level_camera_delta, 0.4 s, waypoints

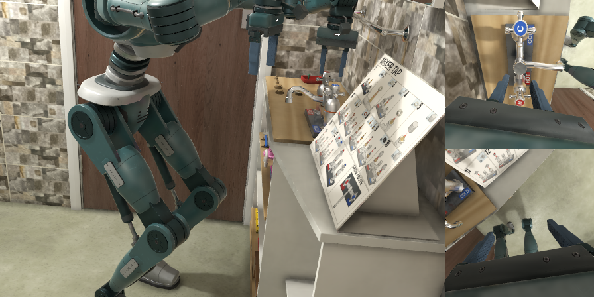R 111 235 1096, 0 100 0, -42 0 -91, 110. L 335 289 1325, 0 100 0, -96 0 27, 44. Base. Camera 1204, 3 38 92, 100 -7 0

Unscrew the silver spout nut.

L499522485500478500500 B500500500
